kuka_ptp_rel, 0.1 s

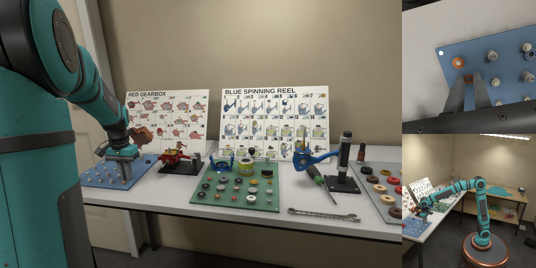R joints -29 9 108 0 62 27, 633 311 12, 0 0 -100, -3 100 0, 15. Base. Camera -18 -216 430, 89 31 -33, 31 -95 -7

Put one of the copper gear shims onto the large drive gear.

PTP_REL {A1 0.30, A2 -0.12, A3 0.16, A4 0.01, A5 -0.01, A6 -0.32}
GRIP(13.6)
